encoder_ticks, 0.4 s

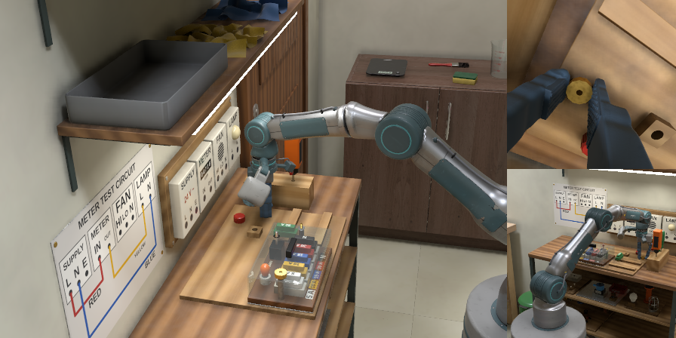R joints 34 49 57 0 74 -29, 612 -400 24, 0 0 -100, 10 100 -1, 26. Torso joints 26. Base. Camera 740 1211 984, -5 -89 -45, -100 8 -4
2439,2604,2697,2044,2890,1722,26,26,0,0,2048

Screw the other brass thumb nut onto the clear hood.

2435,2579,2707,2044,2905,1645,19,26,0,0,2048
